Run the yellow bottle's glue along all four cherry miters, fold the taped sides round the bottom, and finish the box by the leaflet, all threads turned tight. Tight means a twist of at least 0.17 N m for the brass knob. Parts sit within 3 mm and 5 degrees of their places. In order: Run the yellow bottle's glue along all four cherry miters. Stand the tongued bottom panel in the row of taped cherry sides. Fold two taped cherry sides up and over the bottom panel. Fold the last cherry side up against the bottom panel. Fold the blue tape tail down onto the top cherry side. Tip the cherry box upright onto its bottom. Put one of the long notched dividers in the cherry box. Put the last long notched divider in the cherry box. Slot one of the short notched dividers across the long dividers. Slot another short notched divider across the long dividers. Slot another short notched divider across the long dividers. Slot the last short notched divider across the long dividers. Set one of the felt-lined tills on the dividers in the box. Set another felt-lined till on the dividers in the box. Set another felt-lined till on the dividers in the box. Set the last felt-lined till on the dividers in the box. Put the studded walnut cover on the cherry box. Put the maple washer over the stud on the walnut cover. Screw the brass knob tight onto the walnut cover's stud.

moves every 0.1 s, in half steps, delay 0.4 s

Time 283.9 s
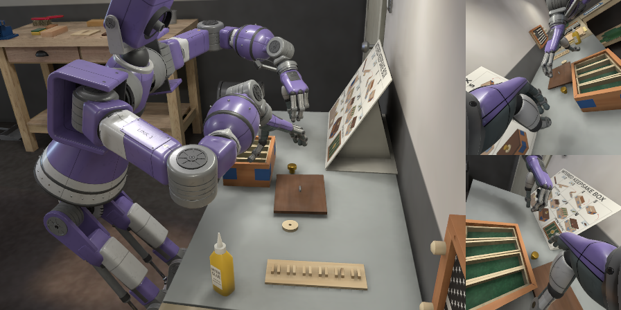C527 R521637514499600502586500552096t515466608i521628609m504628610r487629606e475602431 L539632566505599484470517594014t515468625i524439625m507439625r490460566e476583645

R525508468498536499500
R525508468498536499500
R525510468498536499500
R525514470498536499500
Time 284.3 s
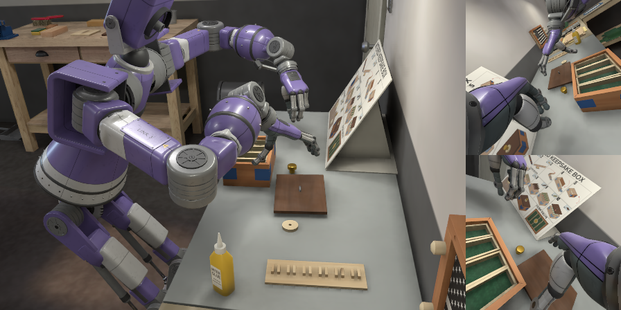C527 R526638509499600501595500530096t515466608i521628609m504628610r487629606e475602431 L539632566505599484470517594014t515468625i524439625m507439625r490460566e476584645

R519530476497530501500
R514542482498522499500e499514506
R507534490500512500500
hold
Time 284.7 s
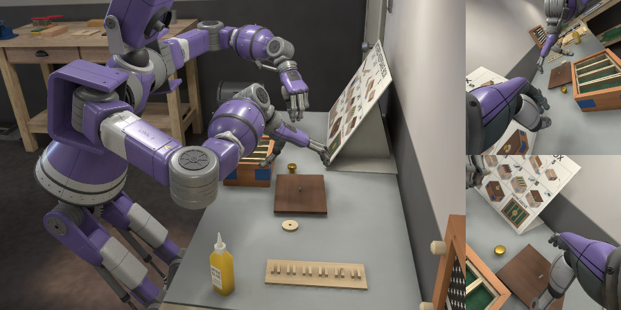C527 R532640502500600500600500504096t515466608i521628609m504628610r487629606e475604432 L539632566505599484470517594014t515468625i524439625m507439625r490460566e476583645

hold
hold
hold
hold
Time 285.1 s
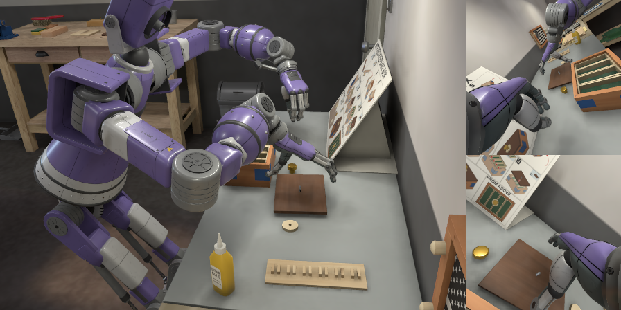C527 R535647498500600500599500487096t515466608i521628609m504628610r487629606e476606434 L539631566505599484470517594014t515468625i524439625m507439625r490460566e476583645

R500520500
R500536500
R500540500
R500530500
R498526499
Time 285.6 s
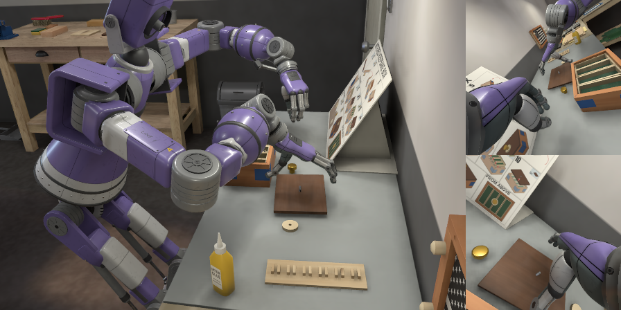C527 R535647498500600500599500487096t515466608i521628609m504628610r487629606e476606434 L539632566505599484470517594014t515468625i524439625m507439625r490460566e476583645

R500522500
R500514500
hold
hold
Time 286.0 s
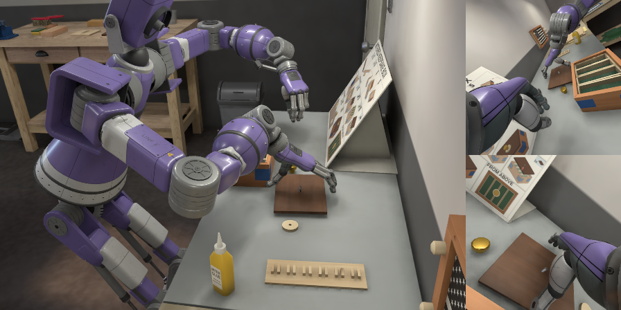C527 R535655498500600500599500487096t515466608i521628609m504628610r487629606e474610434 L539632566505599484470517594014t515468625i524439625m507439625r490460566e476583645

Rt500502502i500495504m500497503r500497502
Rt500504504i500492505m500495504r500495504
Rt500504504i500493505m500495504r500495504
Rt500504503i500494504m500494504r500496504
Rt500503502i500496503m500495504r500496504
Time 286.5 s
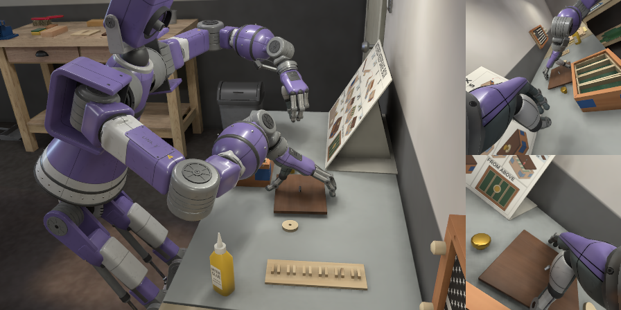C527 R535657498500600500599500487096t515466608i521628609m504628610r487629606e474611434 L539632566505599484470517594014t515468625i524439625m507439625r490460566e476583645

Ri500495504m500495504r500495504
Rt500503501i500496503m500495503r500494504
Rt500503502i500495504m500495504r500494504
Ri500500499m500495503r500495504
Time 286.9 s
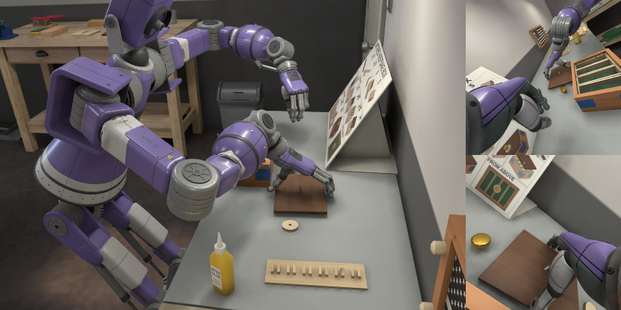C527 R535657498500600500599500487096t515470612i521620615m504623614r487624610e474611434 L539632566505599484470517594014t515468625i524439625m507439625r490460566e476583645

Ri500496502m500500499r500494504
Rt500508503i500493502m500499499r500498501
Rt499515506i499488505m500496500r500496501
R500500500t499519507i499486505m500494502r500495502
